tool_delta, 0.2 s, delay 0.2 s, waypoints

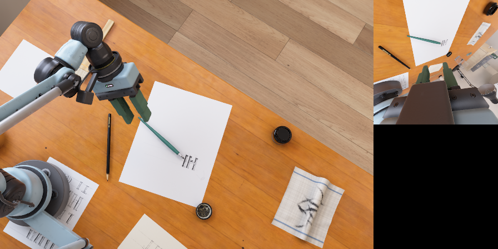R -107 814 185, 37 73 -57, 90 -44 2, 36. Camera 1698, 1 98 20, 100 -1 0

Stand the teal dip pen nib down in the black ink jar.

R530489546479501402500
